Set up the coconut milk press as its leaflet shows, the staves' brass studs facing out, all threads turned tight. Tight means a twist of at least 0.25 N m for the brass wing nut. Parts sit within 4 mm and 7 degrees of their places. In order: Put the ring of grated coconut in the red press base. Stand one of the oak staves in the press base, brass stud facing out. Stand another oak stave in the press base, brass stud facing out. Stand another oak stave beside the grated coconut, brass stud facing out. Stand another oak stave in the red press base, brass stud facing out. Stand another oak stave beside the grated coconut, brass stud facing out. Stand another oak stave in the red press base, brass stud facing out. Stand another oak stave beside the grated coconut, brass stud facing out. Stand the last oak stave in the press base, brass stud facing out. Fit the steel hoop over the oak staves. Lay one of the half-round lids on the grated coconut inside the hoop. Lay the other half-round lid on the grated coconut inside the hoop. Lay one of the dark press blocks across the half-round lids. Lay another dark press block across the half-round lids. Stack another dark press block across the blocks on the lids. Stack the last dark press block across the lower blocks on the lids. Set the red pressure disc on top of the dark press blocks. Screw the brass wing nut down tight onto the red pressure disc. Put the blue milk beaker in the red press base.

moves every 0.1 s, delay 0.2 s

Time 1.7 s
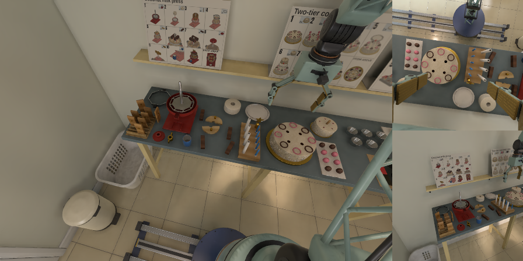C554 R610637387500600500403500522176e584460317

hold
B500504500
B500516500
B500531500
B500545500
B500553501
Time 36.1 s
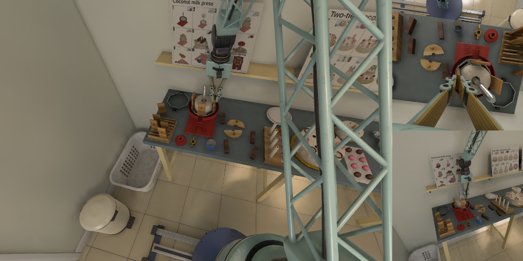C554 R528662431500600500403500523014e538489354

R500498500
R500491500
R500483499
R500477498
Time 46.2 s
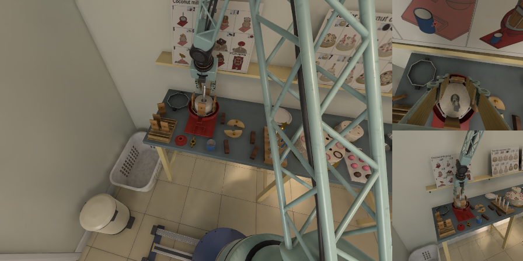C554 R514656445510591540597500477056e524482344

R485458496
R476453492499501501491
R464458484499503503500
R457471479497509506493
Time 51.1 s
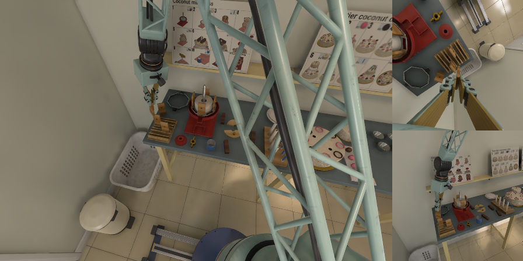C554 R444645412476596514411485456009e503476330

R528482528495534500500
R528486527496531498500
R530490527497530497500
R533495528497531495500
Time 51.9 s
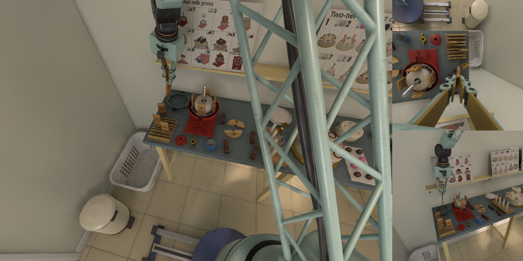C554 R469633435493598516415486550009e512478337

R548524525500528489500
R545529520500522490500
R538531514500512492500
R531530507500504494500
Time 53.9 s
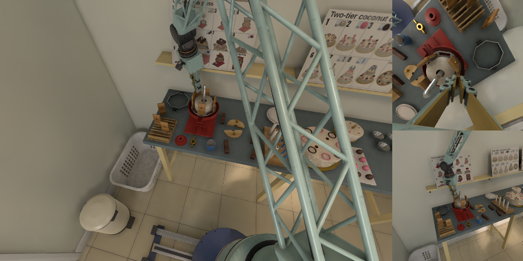C554 R502659447519598511447500585009e514497355

R500506500
R500505500
R500503500
hold
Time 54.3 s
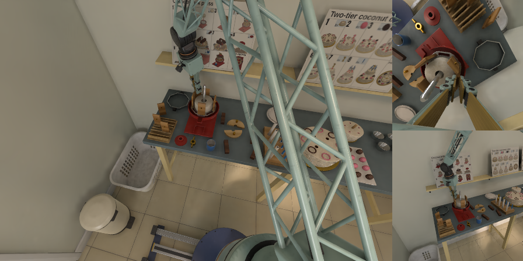C554 R502662447519598511447500585009e513498356

hold
R500501500500500500513
hold
hold
hold
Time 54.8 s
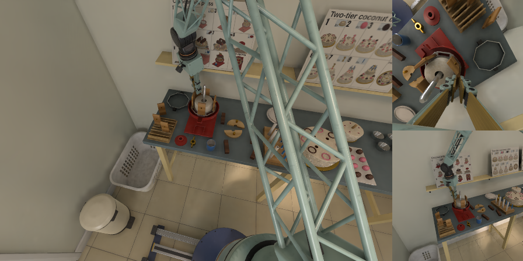C554 R502662447518598511447500585013e513498356

hold
hold
R499497499
R498490499
R497483498
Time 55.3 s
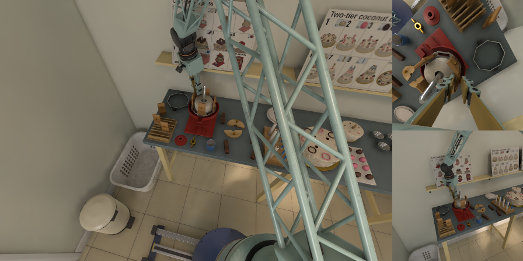C554 R502662447518598511447500585022e513498356

R496478498
R491479497
R482484497499501500500
R468490496499504500500
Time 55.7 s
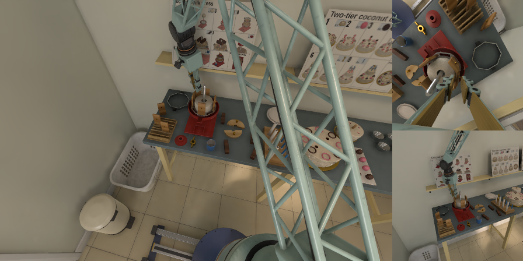C554 R500654446518598512447500585022e513494352

R453497496500507500500
R444504494500509500503
R441513493500511500500
R443520492500512501504
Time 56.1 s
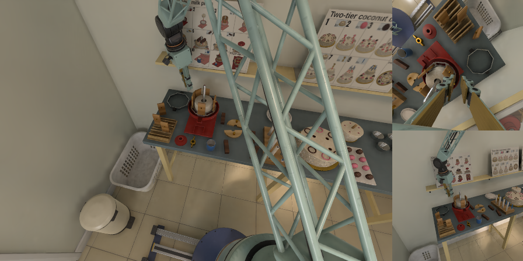C554 R482652444519598510455500589022e503496351

R443524491501511501500
R445526491501509501500
R445527491500506501500
R451526493500503501500
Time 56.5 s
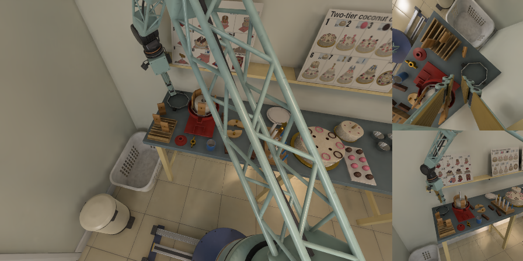C554 R459661441521598507470500595026e487508352

R460523495500501501500
R474519497
R489515500
R499510501
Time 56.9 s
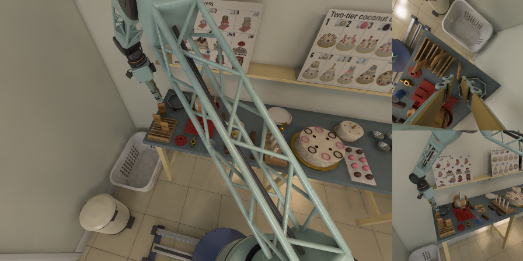C554 R441671438522597505474501596026e476520353

R502505500
R501502500
hold
hold
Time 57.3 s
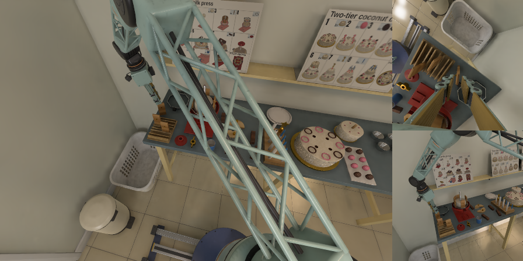C554 R441673438521598506473500596026e475521354

hold
R501504500
R502509501
R503515501
R504517501
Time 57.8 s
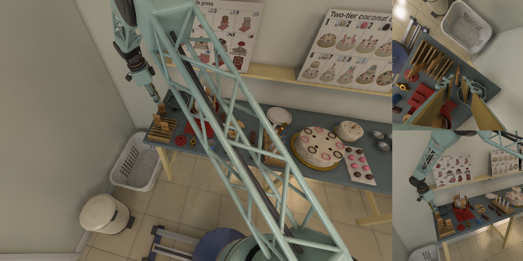C554 R441675439520598506473500596026e476522355

R504516501
R503513501
R502509500
R501504500500500501474
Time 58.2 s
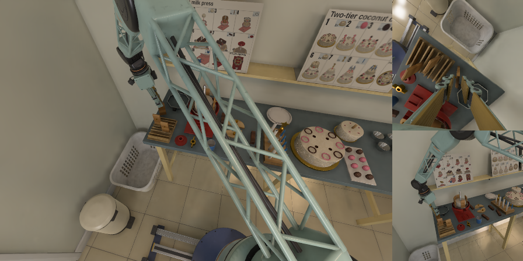C554 R443681439520598505473500596026e475526356

hold
hold
hold
hold
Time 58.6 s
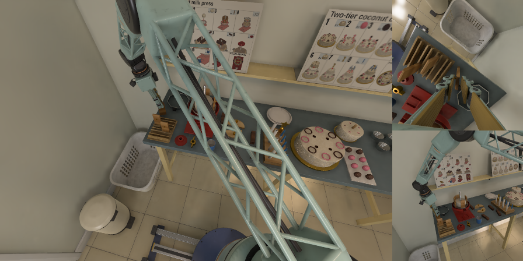C554 R443683439520598505473500596010e476526357

hold
R500499500
R500493500
R501484500500498500500
R504470502498491499500
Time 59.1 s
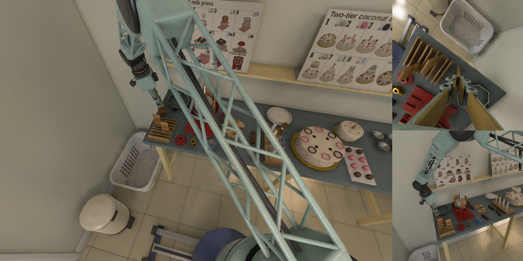C554 R443682439520598505473500596009e476525356

R508459504496483498500
R514453506494474498500
R519453507493467498500
R523454507492464497500
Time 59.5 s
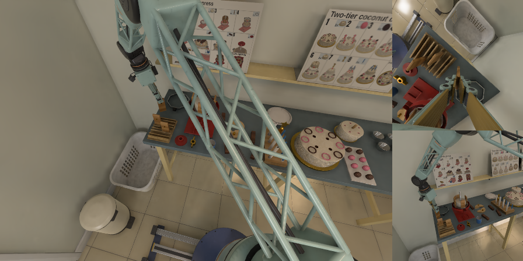C554 R445669440520598506457503590009e480515353

R526456506492463496500
R529458505492463496500
R531460503492463496500
R533462502493464496500
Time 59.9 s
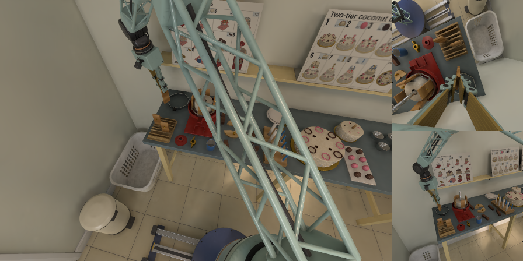C554 R455650443520598507417513554009e489503349

R536464502493464496500
R539464500492464496500
R543465498492464496500
R548465496492465496500
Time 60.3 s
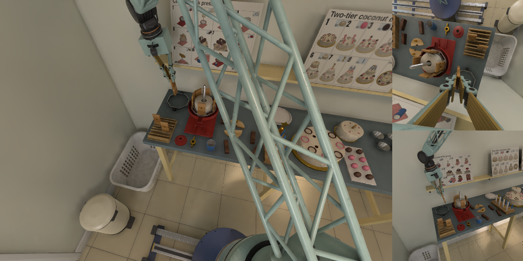C554 R470634444520598508402520503009e500491345

R552467494493469496500
R554472493495478496500
R553478492496487497500
R552483491498494498500
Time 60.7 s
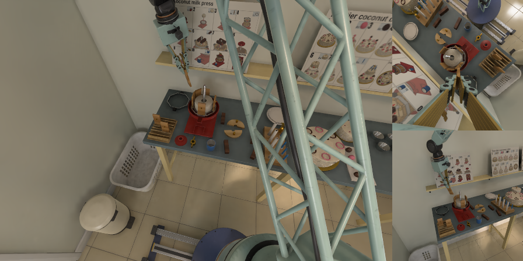C554 R490620442520598508413522455009e513479338

R554488490500499501500
R557495488503500507500
R557502488504499513500
R549512491506499518500
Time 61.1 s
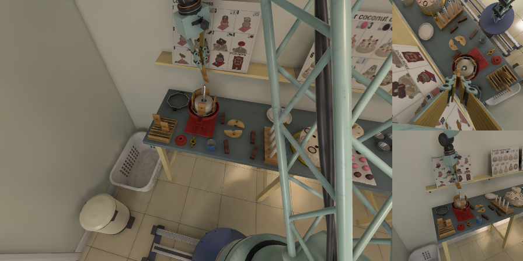C554 R513614438518598509417521448009e528469331

R541518494506499519500
R533529500504499514500
R524540505502500508500
R509550512500500503500
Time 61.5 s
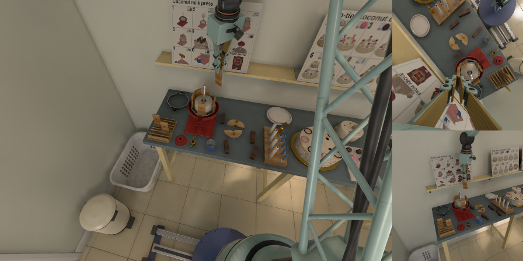C554 R532619434494598518415505447009e547464327

R495551515
R487544515500500499500
R482539514
R481533509501500500500
